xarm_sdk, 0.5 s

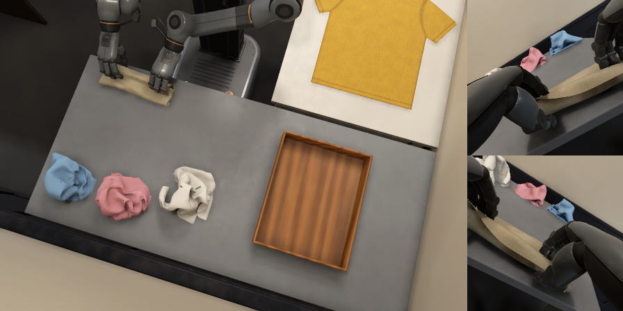R 382 -197 27, 26 17 -95, 96 -1 27, 32, tips 17 23 124, 26 72 125, 6 72 124, -15 71 121. L 387 -56 26, 34 -17 -92, -94 1 -35, 30, tips 16 -24 124, 26 -71 125, 6 -70 125, -15 -71 121. Base. Camera 783 347 1165, -19 -6 -98, -30 95 0
right.set_servo_cartesian([381.6, -197.5, 26.7, 164.4, -9.8, 92.2])
right.set_gripper_position(286)
right.move_thumb(16.5, 23.0, 123.7)
right.move_index(25.8, 71.9, 124.7)
right.move_middle(5.6, 71.8, 124.2)
right.move_ring(-14.8, 71.3, 121.1)
left.set_servo_cartesian([387.5, -56.3, 26.3, -159.3, -9.1, -93.8])
left.set_gripper_position(261)
left.move_thumb(16.5, -24.4, 124.1)
left.move_index(25.7, -70.8, 125.1)
left.move_middle(5.6, -70.0, 125.1)
left.move_ring(-14.8, -71.3, 121.0)
base.move(0.0, 0.0, 0.0)

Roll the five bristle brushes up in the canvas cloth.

right.set_servo_cartesian([375.2, -197.2, 26.2, 159.0, -9.7, 93.1])
right.set_gripper_position(150)
right.move_thumb(16.6, 31.1, 123.8)
right.move_index(24.5, 62.5, 125.0)
right.move_middle(5.6, 64.4, 125.2)
right.move_ring(-14.3, 61.8, 121.1)
left.set_servo_cartesian([382.8, -55.5, 27.1, -153.7, -8.3, -94.7])
left.set_gripper_position(14)
left.move_thumb(16.4, -32.2, 123.6)
left.move_index(24.2, -58.3, 124.7)
left.move_middle(5.6, -58.8, 124.5)
left.move_ring(-14.4, -62.0, 121.0)
base.move(0.2, 0.0, 0.0)
